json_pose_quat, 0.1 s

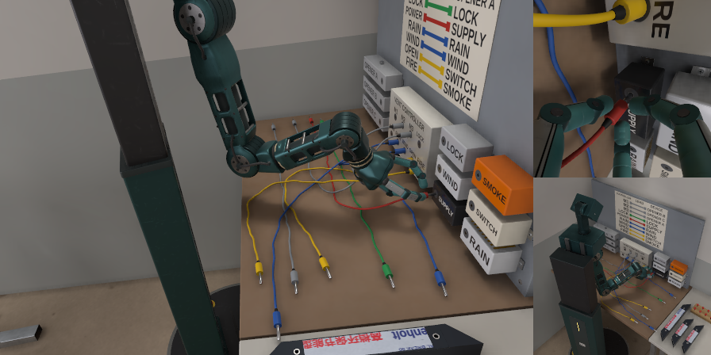R 467 -253 68, 74 -44 -51, 17 -60 78, 22, tips 0 -20 153, 15 9 152, -18 10 153. Base. Camera -55 -872 605, 21 83 -52, 94 -31 -11
{"arm": {"position": [0.467, -0.253, 0.068], "rotation": [0.369, 0.830, 0.252, 0.333], "gripper": 0.022, "thumb": [0.000, -0.020, 0.153], "index": [0.015, 0.009, 0.152], "middle": [-0.018, 0.010, 0.153]}, "base": [0.000, 0.000, 0.000]}

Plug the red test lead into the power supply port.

{"arm": {"position": [0.465, -0.254, 0.067], "rotation": [0.379, 0.817, 0.254, 0.353], "gripper": 0.023, "index": [0.017, 0.009, 0.152]}}
